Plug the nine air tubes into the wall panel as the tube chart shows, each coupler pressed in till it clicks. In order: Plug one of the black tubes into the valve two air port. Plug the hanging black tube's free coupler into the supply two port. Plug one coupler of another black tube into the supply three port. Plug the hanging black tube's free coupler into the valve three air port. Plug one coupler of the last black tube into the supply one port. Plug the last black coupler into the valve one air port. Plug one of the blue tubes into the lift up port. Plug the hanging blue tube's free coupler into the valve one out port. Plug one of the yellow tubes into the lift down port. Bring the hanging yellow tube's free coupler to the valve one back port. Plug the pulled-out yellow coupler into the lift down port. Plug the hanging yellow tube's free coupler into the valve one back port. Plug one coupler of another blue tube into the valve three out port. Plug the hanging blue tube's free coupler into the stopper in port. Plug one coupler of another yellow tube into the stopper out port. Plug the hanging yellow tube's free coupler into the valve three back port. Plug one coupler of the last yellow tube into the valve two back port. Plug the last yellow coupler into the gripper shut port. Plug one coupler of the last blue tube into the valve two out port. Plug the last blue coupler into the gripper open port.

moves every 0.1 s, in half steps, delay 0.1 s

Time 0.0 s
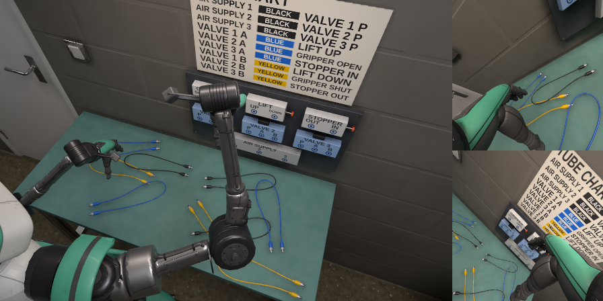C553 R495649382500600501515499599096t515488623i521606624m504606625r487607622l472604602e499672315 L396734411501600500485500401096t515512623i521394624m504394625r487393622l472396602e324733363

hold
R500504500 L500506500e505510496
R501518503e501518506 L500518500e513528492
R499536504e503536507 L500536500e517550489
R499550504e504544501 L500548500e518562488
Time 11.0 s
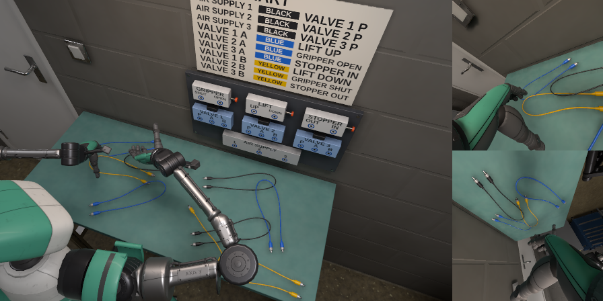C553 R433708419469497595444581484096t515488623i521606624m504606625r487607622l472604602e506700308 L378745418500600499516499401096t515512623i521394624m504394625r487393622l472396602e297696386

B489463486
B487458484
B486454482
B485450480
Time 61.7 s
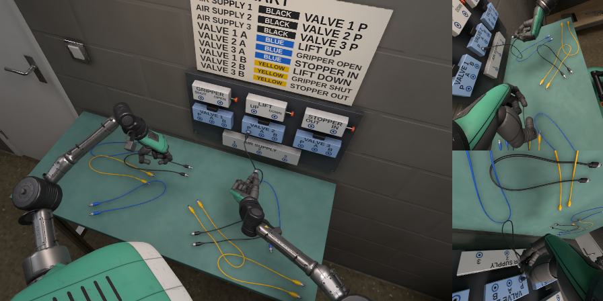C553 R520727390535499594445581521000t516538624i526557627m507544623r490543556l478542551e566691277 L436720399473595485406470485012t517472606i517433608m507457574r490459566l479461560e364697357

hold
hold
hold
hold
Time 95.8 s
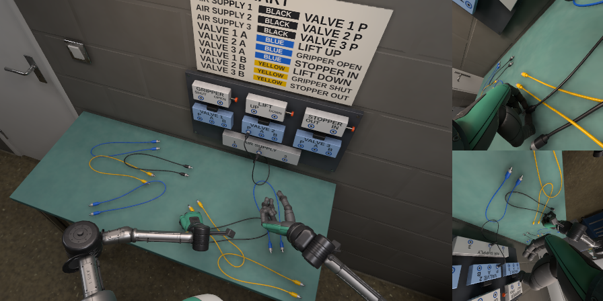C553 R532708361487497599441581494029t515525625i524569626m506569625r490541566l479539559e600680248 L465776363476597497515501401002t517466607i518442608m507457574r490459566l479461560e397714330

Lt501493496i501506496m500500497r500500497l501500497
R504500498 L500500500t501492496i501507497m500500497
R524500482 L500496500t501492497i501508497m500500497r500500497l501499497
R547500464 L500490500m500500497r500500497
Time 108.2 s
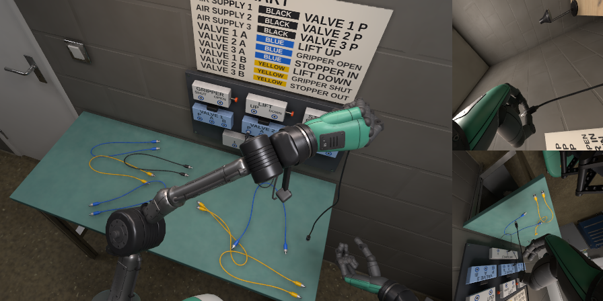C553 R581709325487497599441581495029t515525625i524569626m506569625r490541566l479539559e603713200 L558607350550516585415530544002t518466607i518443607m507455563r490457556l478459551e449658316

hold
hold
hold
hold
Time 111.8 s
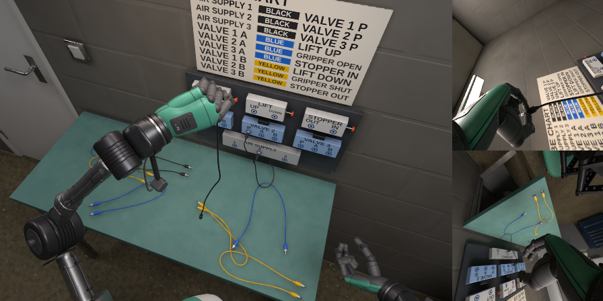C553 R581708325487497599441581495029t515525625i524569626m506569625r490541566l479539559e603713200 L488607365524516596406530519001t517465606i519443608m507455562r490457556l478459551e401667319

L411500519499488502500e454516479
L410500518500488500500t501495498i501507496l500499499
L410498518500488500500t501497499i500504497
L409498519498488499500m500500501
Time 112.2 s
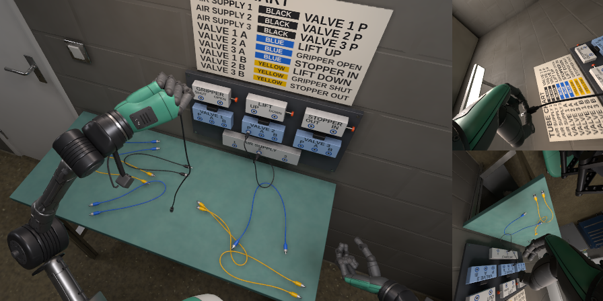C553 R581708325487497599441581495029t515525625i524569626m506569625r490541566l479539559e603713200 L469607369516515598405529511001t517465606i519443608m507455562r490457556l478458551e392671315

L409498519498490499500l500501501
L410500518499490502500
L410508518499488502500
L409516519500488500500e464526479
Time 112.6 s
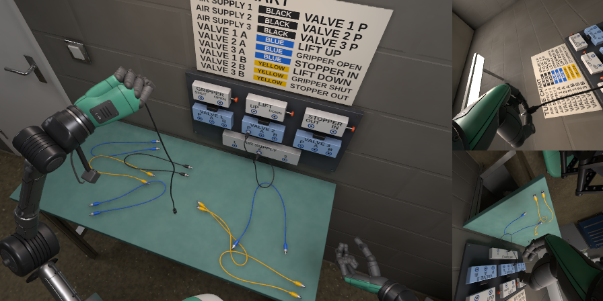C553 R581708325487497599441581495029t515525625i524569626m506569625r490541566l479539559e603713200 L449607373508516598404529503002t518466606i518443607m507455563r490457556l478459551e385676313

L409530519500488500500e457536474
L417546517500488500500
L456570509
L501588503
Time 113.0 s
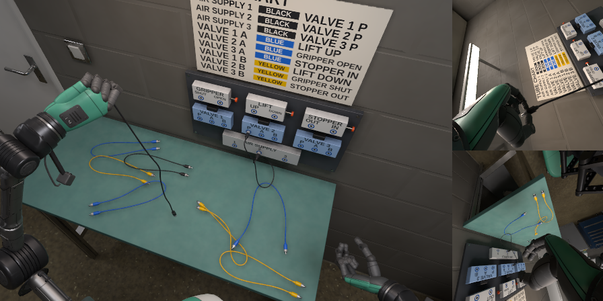C553 R581708325487497599441581495029t515525625i524569626m506569625r490541566l479539559e603713200 L431615377500515599405530495002t518466607i518443607m507455563r490457556l478459551e376684308

L536594500497500501500i501505498l501500500
L554590497493500503500t500495497i501506497
L564578497483500503500t500494497
L567566496471498505500t501493497i502507496
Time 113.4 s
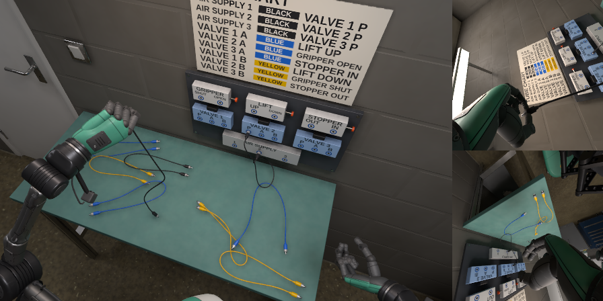C553 R581709325487497599441581495029t515525625i524569626m506569625r490541566l479539559e603713200 L439635377499519598404528494002t517466606i519443607m507455563r490457556l478459551e369694303

L567558496462498506500t501492497i502508496m500500499e528470530
L567554496462498506500t501491496i502509495e532464531
L564550497462498506500t501492497i501508496l500499499
L563550498462500506500t501495498i500505497
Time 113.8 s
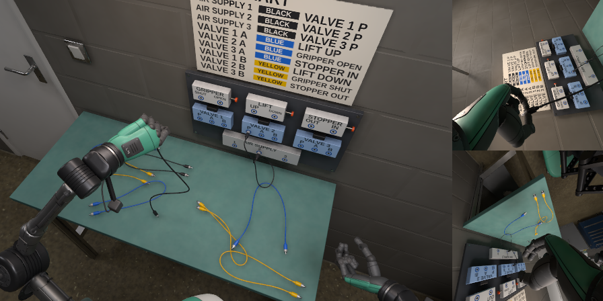C553 R581708325487497599441581495029t515525625i524569626m506569625r490541566l479539559e603713200 L453649376496543590403521486001t518465606i520443608m507455562r490457556l478459551e374690308

L563552498462500506500t500497499i499504498
L564554501462498506500m500500501
L561554502462498506500i500504497l501501501
R494500501 L557558501462498506500
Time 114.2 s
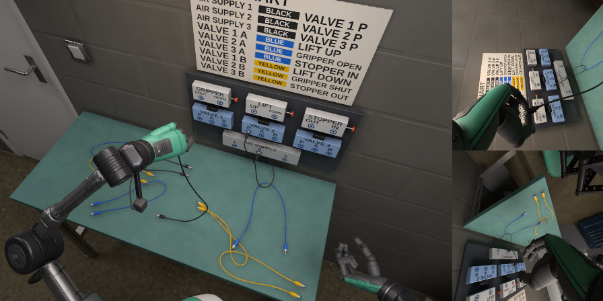C553 R581708325487497599441581495029t515525625i524569626m506569625r490541566l479539559e603713200 L466661376493566575403511480002t517466607i518443608m507455563r490457556l478458551e383684315

R471500512 L549564501462498506500e540488526
R439502524 L544568502464498508500e540488523
R415504535 L542568506464498508500e538494522
R401506538 L542572506462498506500
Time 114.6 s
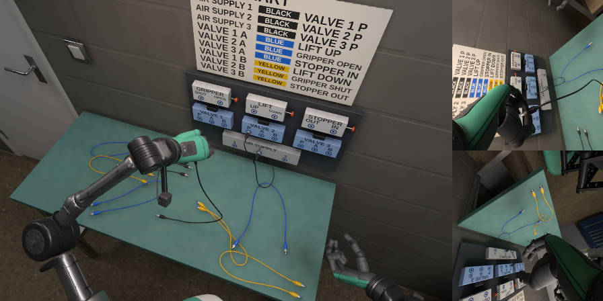C553 R572709329487497599441581495029t515525625i524569626m506569625r490541566l479539559e604711203 L476675375487583554403500477002t517466607i518443607m507455563r490457556l478459551e393681321

R396506542 L542572506462500506500
R396506542e510442576 L542570506463500505500
R394506541498500499500e505434587 L542572506463498505500
R396504539e495426592 L543572504462498506500
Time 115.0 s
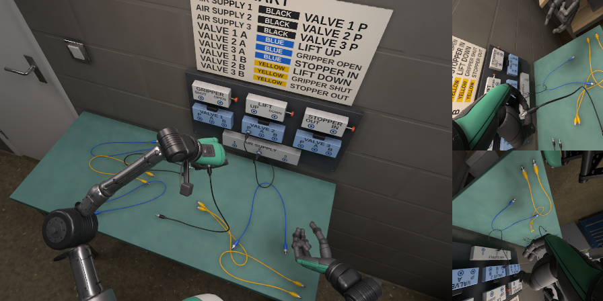C553 R551710338487497599441581495029t515525625i524569626m506569625r490541566l479539559e607701217 L485691375483594528403489478002t517466607i518443607m507455563r490457556l478459551e402681327

R397506540e483428599 L542574506464498508500
R398504543e474438605 L543574507465498506500
R396504542e465446609 L543572507463498505500
R394504541 L540572505465498506500
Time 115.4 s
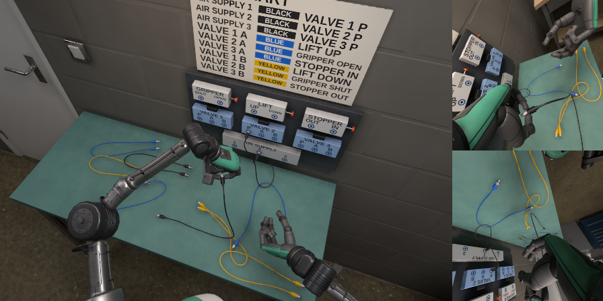C553 R531711346486498599442581494029t515525625i524569626m506569625r490541566l479539559e604686238 L493705375478597505404479480002t517466607i518443607m507455563r490457556l478459551e413685333

R396504542 L534560503471498505500
R399504541 L525546502478498505500t501495498i501505498
R419502533 L513524502489500502500
R443502522 Lt501496498i501504498
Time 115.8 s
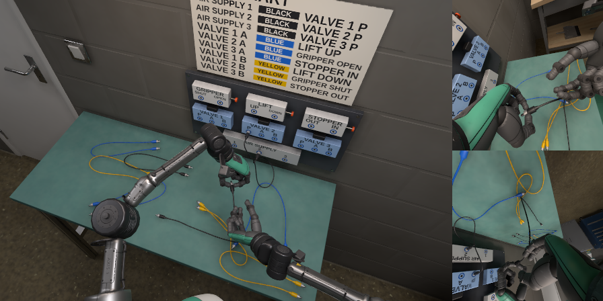C553 R506712357486498599441581493029t515525625i524569626m506569625r490541566l479539559e594679261 L501719376473595482406470485002t518466606i518443608m507455563r490457556l478459551e425690336

R466500511
R483498503503500499500 Lt500496498
R496498502 L501498498
R499500502
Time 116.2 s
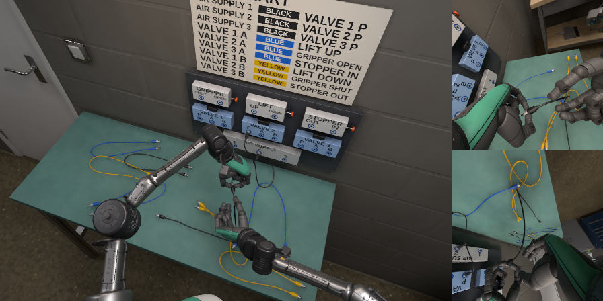C553 R500712359486497599441581494029t515525625i524569626m506569625r490541566l479539559e588679269 L501719375473595482406471485001t518466606i519443608m507455563r490457556l478459551e426690336

hold
hold
hold
hold
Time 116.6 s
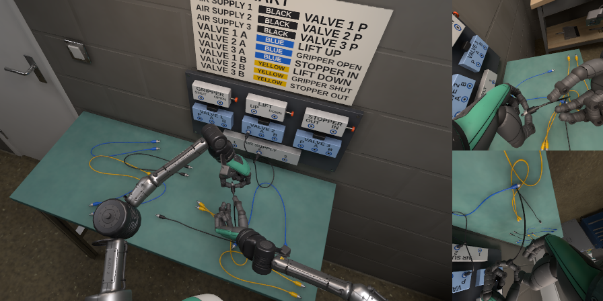C553 R500712359486497599441581494029t515525625i524569626m506569625r490541566l479539559e588679269 L501719375473595482406471485001t518466606i519443608m507455563r490457556l478459551e426690336

hold
R495504526508506503500
R490508548515512503500
R493510551512510500500e477516535
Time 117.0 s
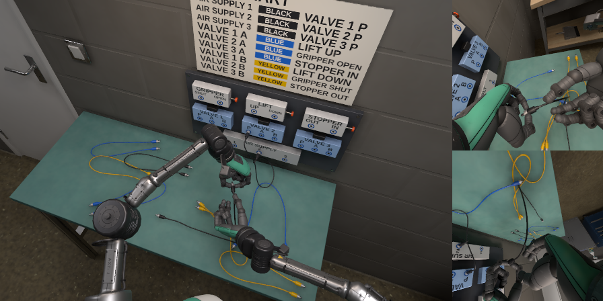C553 R499713363489493599440580499029t515525625i524569626m506569625r490541566l479539559e588680271 L501719375473595482406471485001t518466606i519443608m507455563r490457556l478459551e426690336

R503506540e487502516
R511506524e496506507
R516510513
R516508508
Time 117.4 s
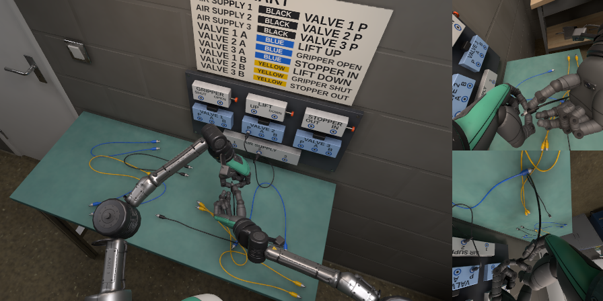C553 R500715370492490599441580504029t515525625i524569626m506569625r490541566l479539559e584683276 L501719375473595482406471485001t518466606i519443608m507455563r490457556l478459551e426690336

R511506505
R503504502
hold
hold
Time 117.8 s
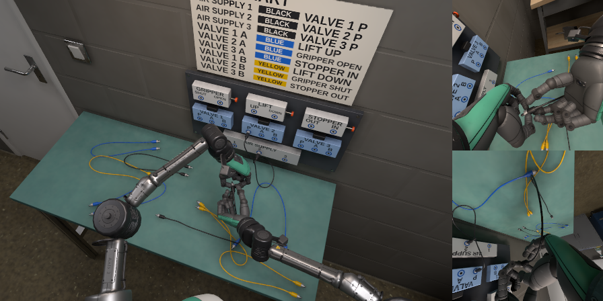C553 R502716371492490599441580504029t515525625i524569626m506569625r490541566l479539559e585684275 L501719375473595482406471485001t518466606i519443608m507455563r490457556l478459551e426690336

hold
Rt500506500i500494500m500495500
hold
Rt500505500i500494500m500495500
Rt500505500i500494500m500495500
Rt500505500i500494500m500495500
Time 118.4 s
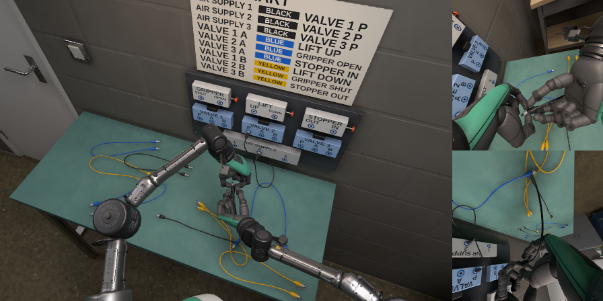C553 R502716371492490599441580504018t515531625i524563626m506564625r490541566l479539559e585684276 L501719375473595482406471485001t518466606i519443608m507455563r490457556l478459551e426690336

Rt500505500i500494500m500495500
Rt500505500i500497500m500495500
Rt500505500i500499500m500494500
Rt500500499i500500499m500494499
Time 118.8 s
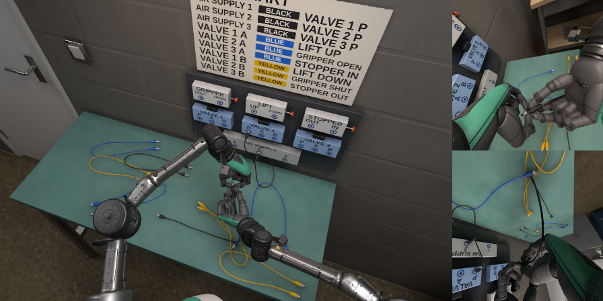C553 R502716371492490599441580504008t515536625i524558626m506559626r490541566l479539559e585684276 L501719375473595482406471485001t518465606i519443608m507455563r490457556l478459551e426690336

Rt500507498i499493498m500495498r500500499
Rt501513495i498490497m500493496r500500497l500500497
Rt501515496i498490498m499493496l501500497 Li501506497
Rr500500497 Lt501495498i501507496
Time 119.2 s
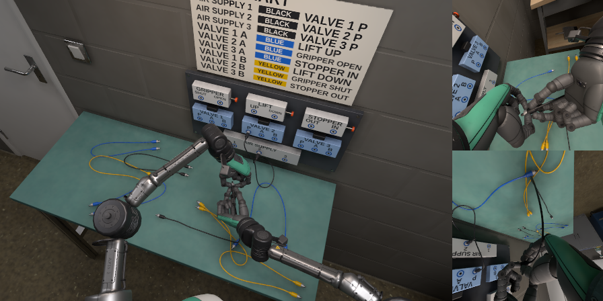C553 R502716371492490599441580503005t515537624i524556626m507557626r490541565l479539559e585684276 L501719375473595482406471485001t517465606i519443608m507455563r490457556l478459551e426690336

Rr500500497l501501498 Lt501497499i501505497
Rm500493497l500500498
Rt502514495m500492497r500500497l500500498 Li501504498
Ri498491497r500500497l500500498
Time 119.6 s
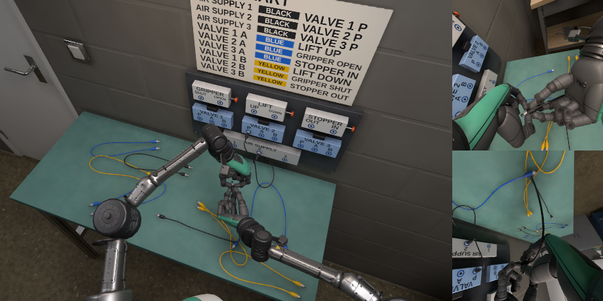C553 R502716371492490599441580504004t515538625i524556626m506557626r490541561l479540555e585684276 L501719375473595482406471485002t518466606i519443607m507455563r490457556l478459551e426690336

Rt501513496m500493497l500501498 Lt500498500i500502499
Rt501512496i498492497r500501497l500501498 Lt501500500i500501500
Rt501511496m500494497l500501498 Lt500501500i500499500
Ri499493497 Lt500502500i500498500
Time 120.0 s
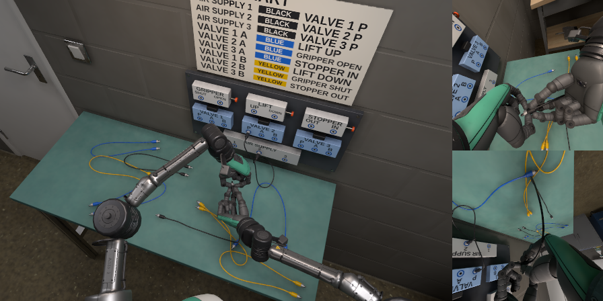C553 R502716371492490599441580503004t515537625i524556626m506557626r490541558l479541553e585684276 L501719375473595482406471485002t517466606i519443607m507455563r490457556l478459551e426690336

Rt501510497r499501499l500501499 Lt500503500i500498500
Rr499502499 Lt501504500i500497500
Lt500507502i499493500m500501504r500501502l500501502
Ri498494498m500495498r500501500l500500501 Lt500507502m500502507r500503504l500502505
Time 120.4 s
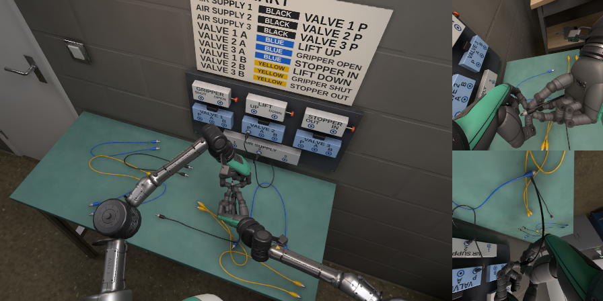C553 R502716371492490599441580504004t515537625i525555626m506556626r490542556l478542551e585684276 L501719375473595482406471485006t517469606i519440607m507455563r490457556l478459551e426690336

Rr500500501 Lt500506500m500502507r500502506
Rt501510497 Lt500500499m499500506r500501504
Lt500497499l501500502
L501498503m500499503r500500502
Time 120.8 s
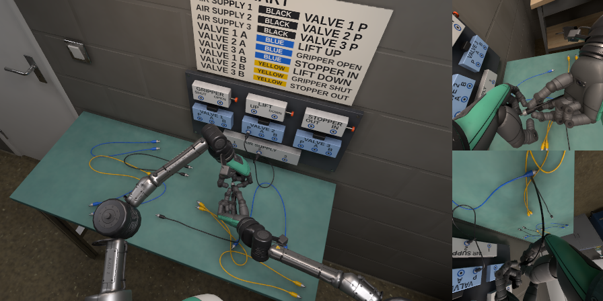C553 R502716371492490599441580504004t515537625i524555626m507557626r490543557l478542552e585684276 L501719375473595482406471485015t517476607i518434607m507457571r490460562l478461556e426690336

R507496490497498501500 L500488514r500500502l500500502
R518488476 L504470531m500500501r500500502l500500502
R530478462496496499500 L484464542r500500502
R538472453494494498500 L447470544499500502500r500500502
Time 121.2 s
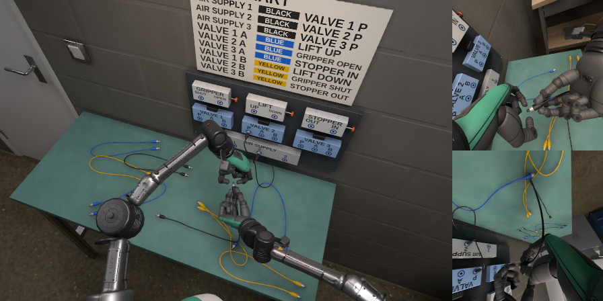C553 R504715369491491599440580502004t515537625i524555626m507557626r490543557l478542552e587683273 L501716379474595482405471485012t517472606i518434607m506456574r490460564l478461558e430689336

R536472452491494499500 L420492534502492501500e458496499
R531474456491496499500t501511497i498493498m499494498 L421518515507482497500e410510496
R524482468494496498500t501512496m499494497r500500499 L426536500508474495500e388522489
R513488484t501513496m500493497l501500499 L429540492510468495500
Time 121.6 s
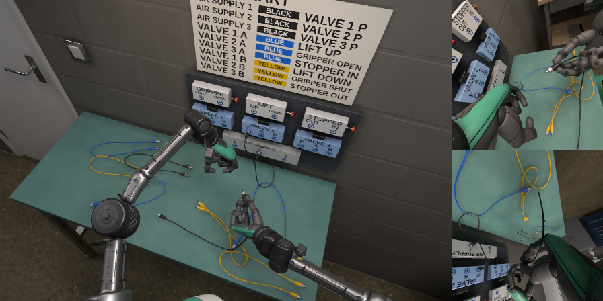C553 R511710359487496599441581496004t515537625i524555626m506557626r490543557l478542552e593677260 L488715386475595482407471479012t517472606i518434607m506456574r490460566l478461559e423689335

Rt501511497m500494498 L429542492509466497500
Rt501510497i499494498m500495498 L429542492509468497500
Rl500500501 L427542491510468495500
Rr500500501 L427544491509466494500
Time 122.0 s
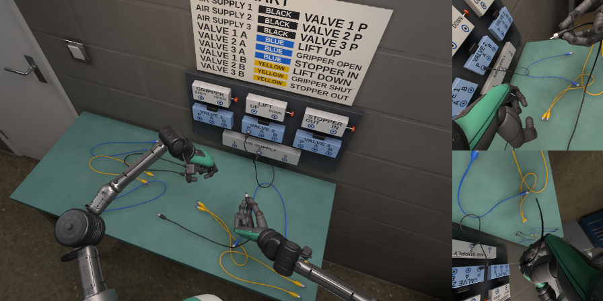C553 R513708357486497599441581494004t514537625i524555626m506556626r490543556l478542551e594676257 L473724385482597484414477456012t517472606i518434607m506456574r490460566l479461559e400694330

Ri498494498 L427542491508466495500
L429542492509468497500
R500500500 L429544492509468497500
L426544492509468497500
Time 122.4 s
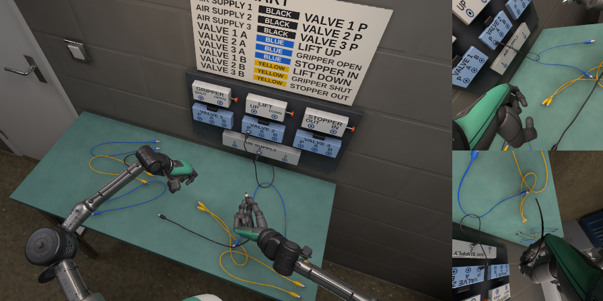C553 R513708357486497599441581494004t514537625i525555626m506556626r490543557l478542552e594676257 L458733383490599487427484434012t517472606i518434607m506456574r490460566l479461559e383700320

L427544491509468497500
L429542492510468495500
L432544491510468495500
L432548491509468497500
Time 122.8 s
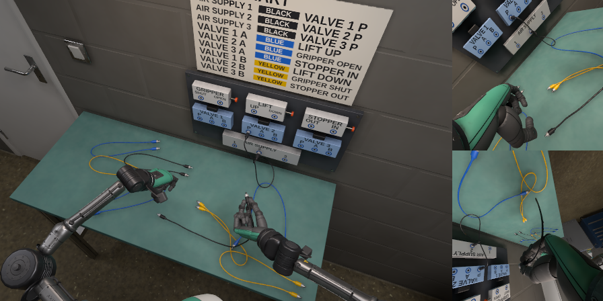C553 R513708357486497599441581494004t514537625i524555626m506556626r490543557l478542552e594676258 L443743382496600493444492417012t517472606i518434607m506456574r490460566l479461559e371705307

L441546492508472498500
L458536494507478497500
L474522495504486498500
L487512498503492499500
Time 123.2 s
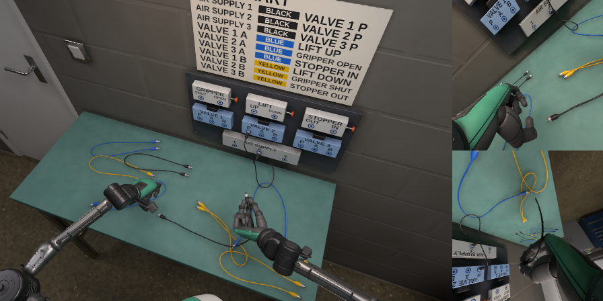C553 R513708357486497599441581494004t514537625i524555626m506556626r490543557l478542552e594676258 L431752381500600499462499407012t517472606i518434607m506456574r490460566l479461559e364707296

L493504500
hold
hold
L500500500
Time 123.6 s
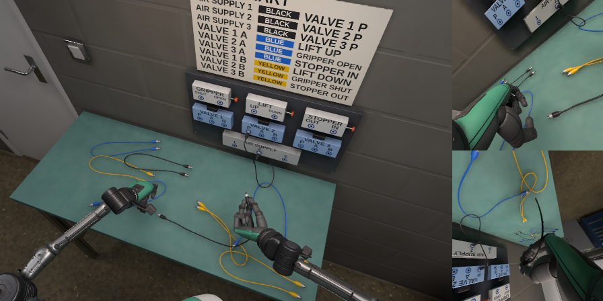C553 R513708357486497599441581494004t514537625i524555626m506556626r490543557l478542552e594676258 L429754380500600500466500406012t517472606i518434607m506456574r490460566l479461559e363707294

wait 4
L508520495500506500500
L514544493500514500500
L520560491500520500500
L521562490500520500500
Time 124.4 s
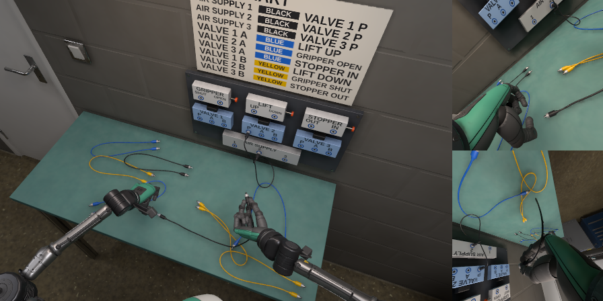C553 R513708357486497599441581494004t514537625i524555626m506556626r490543557l478542552e594676258 L430757380500600500463500407012t517472606i518434607m506456574r490460566l479461559e364708294

L519560489500518500500
L515554491500516500500
L510542495500510500500
L504528498
